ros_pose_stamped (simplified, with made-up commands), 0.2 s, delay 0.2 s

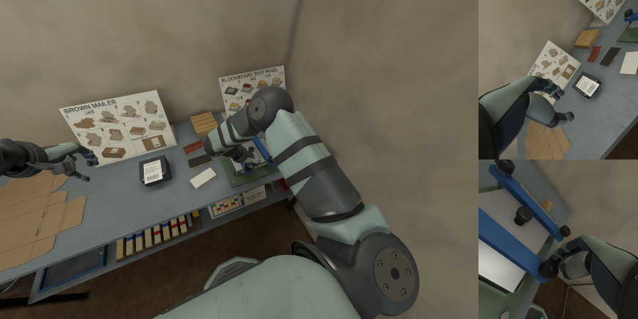R 479 -238 106, 0 -1 -100, -12 -99 1, 0, tips 0 46 96, 19 47 105, 5 47 104, -8 36 47. L 483 240 350, 1 0 -100, -99 17 -1, 36, tips 12 -15 104, 20 -63 105, 6 -63 105, -8 -34 55. Base. Head -23 53. Camera 120 -32 695, 56 -23 -80, -39 -92 0
right_pose: {position: {x: 0.4785, y: -0.2380, z: 0.1059}, orientation: {x: 0.998, y: -0.062, z: 0.001, w: 0.006}}
right_gripper: {position: 0.0000}
right_thumb: {thumb_x: 0.0000, thumb_y: 0.0464, thumb_z: 0.0959}
right_index: {index_x: 0.0189, index_y: 0.0468, index_z: 0.1047}
right_middle: {middle_x: 0.0046, middle_y: 0.0467, middle_z: 0.1042}
right_ring: {ring_x: -0.0082, ring_y: 0.0358, ring_z: 0.0470}
left_pose: {position: {x: 0.4830, y: 0.2398, z: 0.3499}, orientation: {x: -0.645, y: 0.764, z: -0.001, w: 0.003}}
left_gripper: {position: 0.0356}
left_thumb: {thumb_x: 0.0123, thumb_y: -0.0152, thumb_z: 0.1043}
left_index: {index_x: 0.0202, index_y: -0.0632, index_z: 0.1053}
left_middle: {middle_x: 0.0056, middle_y: -0.0635, middle_z: 0.1054}
left_ring: {ring_x: -0.0083, ring_y: -0.0340, ring_z: 0.0550}
base: {forward: 0.0000, left: 0.0000, turn_left: 0.000}
head: {pan: -0.398, tilt: 0.919}

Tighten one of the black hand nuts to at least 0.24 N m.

right_pose: {position: {x: 0.4830, y: -0.2282, z: 0.1059}, orientation: {x: 0.996, y: -0.093, z: 0.002, w: -0.003}}
right_thumb: {thumb_x: 0.0150, thumb_y: 0.0564, thumb_z: 0.0919}
right_index: {index_x: 0.0169, index_y: 0.0318, index_z: 0.0987}
right_middle: {middle_x: 0.0046, middle_y: 0.0317, middle_z: 0.0972}
left_pose: {position: {x: 0.4839, y: 0.2414, z: 0.3490}, orientation: {x: -0.645, y: 0.764, z: -0.002, w: 0.002}}
left_gripper: {position: 0.0353}
left_thumb: {thumb_x: 0.0122, thumb_y: -0.0154, thumb_z: 0.1042}
left_middle: {middle_x: 0.0055, middle_y: -0.0637, middle_z: 0.1053}
left_ring: {ring_x: -0.0083, ring_y: -0.0341, ring_z: 0.0546}
base: {forward: 0.0000, left: 0.0000, turn_left: -0.001}
